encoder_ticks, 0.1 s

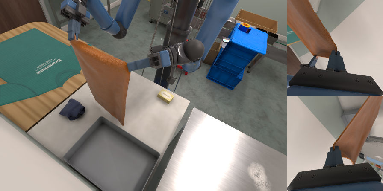R joints 14 24 126 38 -97 -70, 610 -211 456, 75 44 -49, -65 37 -66, 3. L joints -2 16 122 45 -71 -69, 611 52 456, 70 -68 -20, 63 45 64, 3. Torso joints 762. Base. Camera 932 242 800, -56 -22 -80, -50 86 11
2213,2324,3476,2482,949,1249,3,2029,2234,3439,2555,1238,1262,3,762,0,0,2048

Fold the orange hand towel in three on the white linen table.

2213,2324,3476,2481,948,1248,0,2029,2235,3439,2555,1236,1262,1,762,0,0,2048
